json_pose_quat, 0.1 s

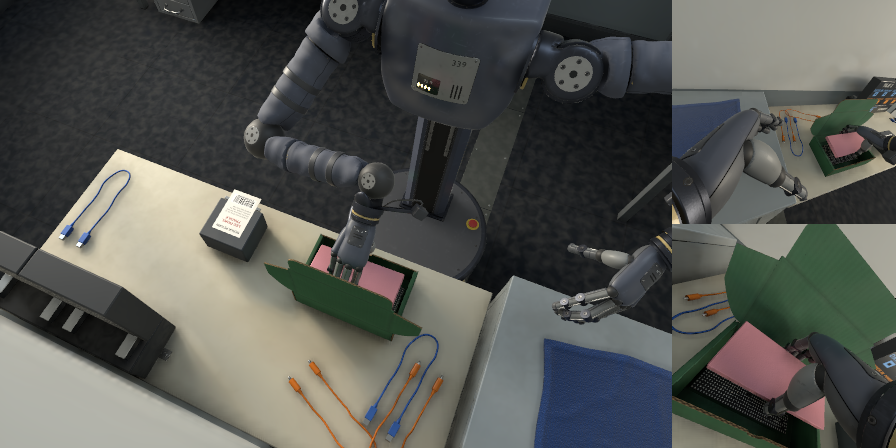R 501 -42 106, 20 0 -98, 98 1 20, 86, tips 14 -2 125, 21 100 126, 4 99 126, -13 100 122, -28 98 106. L 430 322 301, 0 -74 -67, -100 0 0, 96, tips 15 12 123, 21 -106 124, 4 -106 125, -12 -107 122, -28 -104 102. Base. Camera 837 98 1082, -40 -21 -89, -40 91 -4
{"right": {"position": [0.501, -0.042, 0.106], "rotation": [0.073, 0.700, 0.706, 0.072], "gripper": 0.086, "thumb": [0.014, -0.002, 0.125], "index": [0.021, 0.100, 0.126], "middle": [0.004, 0.099, 0.126], "ring": [-0.013, 0.100, 0.122], "little": [-0.028, 0.098, 0.106]}, "left": {"position": [0.430, 0.322, 0.301], "rotation": [0.287, 0.646, -0.646, 0.289], "gripper": 0.096, "thumb": [0.015, 0.012, 0.123], "index": [0.021, -0.106, 0.124], "middle": [0.004, -0.106, 0.125], "ring": [-0.012, -0.107, 0.122], "little": [-0.028, -0.104, 0.102]}, "base": [0.000, 0.000, 0.000]}

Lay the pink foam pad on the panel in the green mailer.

{"right": {"position": [0.502, -0.042, 0.093], "rotation": [0.060, 0.702, 0.708, 0.060], "gripper": 0.072, "thumb": [0.015, 0.006, 0.126], "index": [0.020, 0.094, 0.128], "middle": [0.004, 0.098, 0.126], "ring": [-0.013, 0.099, 0.122]}}
